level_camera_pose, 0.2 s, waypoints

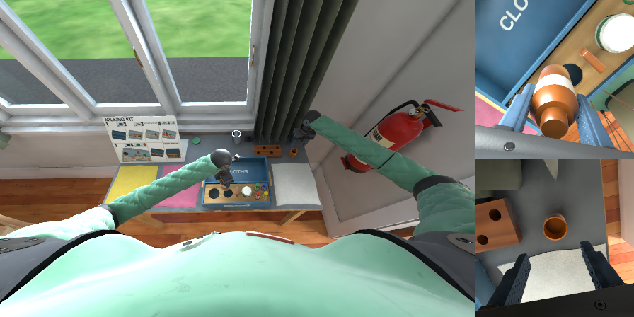R 366 769 587, -1 100 0, 100 1 2, 63. L -67 747 337, 0 100 0, 49 0 -87, 49. Base. Head 0 57. Camera 902, 0 84 54, 100 0 0
R591692397499600500600501502063 L483687334500600500549500413049 B500500500 E500500

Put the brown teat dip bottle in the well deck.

L485689328500600499544500410041
